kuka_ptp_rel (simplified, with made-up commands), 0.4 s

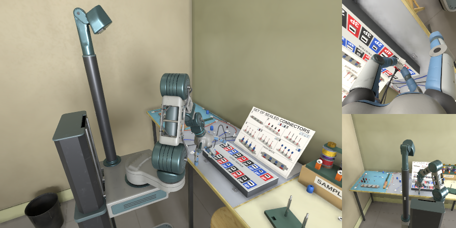R joints 55 -104 13 134 19 14 -51, 468 65 93, 43 2 -90, -5 100 0, 18, tips 0 -18 157, 104 0 153, 0 18 157, -103 0 153. Torso joints 592. Base. Camera -29 -686 731, 31 86 -40, 93 -36 -5

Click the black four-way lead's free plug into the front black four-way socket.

PTP_REL {A1 -2.56, A2 8.73, A3 7.37, A4 -7.10, A5 -0.83, A6 -3.71, A7 -5.37}
GRIP(2.8)
SET_middle({middle_x 0.0, middle_y 1.0, middle_z 0.2})
SET_ring({ring_x -1.1, ring_y 0.0, ring_z -1.1})
